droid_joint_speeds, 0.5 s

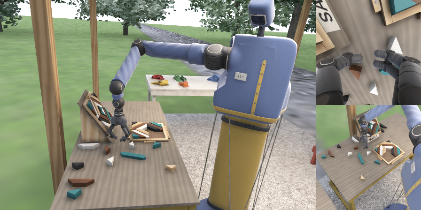R joints 57 94 -88 109 -61 -7 1, 432 -709 899, 0 1 -100, -22 98 1, 26, tips 0 -25 159, 15 23 161, -15 23 160. Torso joints 867. Base. Camera 1479 119 1659, -83 -44 -35, -49 87 6

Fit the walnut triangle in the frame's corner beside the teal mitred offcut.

[0.04, -0.25, 0.14, -0.33, -0.17, 0.06, -1.04, 0.83, 0.000, 0.000, 0.000, 0.000, 0.000, 0.000, 0.000, 0.000, 0.000, 0.000, 0.000, 0.000, 0.000]
